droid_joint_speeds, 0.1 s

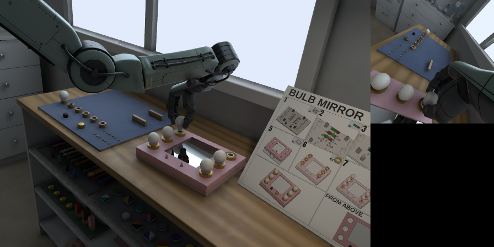R joints 24 40 59 37 -107 -98, 653 -132 88, 0 0 -100, 13 99 0, 25, tips 20 33 149, 31 78 150, 8 78 150, -14 52 67. Torso joints 616. Base. Camera -21 -716 498, 69 58 -43, 67 -74 9

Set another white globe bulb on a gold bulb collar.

[0.01, 0.00, -0.09, -0.01, 0.07, -0.06, 0.91, 0.000, 0.000, 0.000, 0.000, 0.000, 0.000, 0.000, 0.000, 0.000, 0.000, 0.000, 0.000, 0.000, 0.000, 0.000, 0.00]
